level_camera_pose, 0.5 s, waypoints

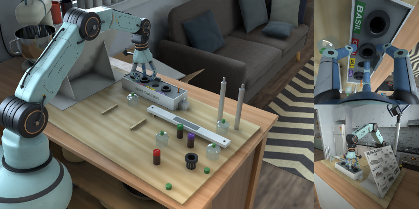R -62 805 1477, 7 100 -2, 83 -5 56, 53, tips 0 -34 146, 30 18 146, -29 18 146. Base. Camera 889, 0 54 84, 100 0 0
R485701619507600498583495556053t500500500i500500500m500500500 B500500500

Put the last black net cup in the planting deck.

R492695598507600498583495556057t500498500i501501500m497501500
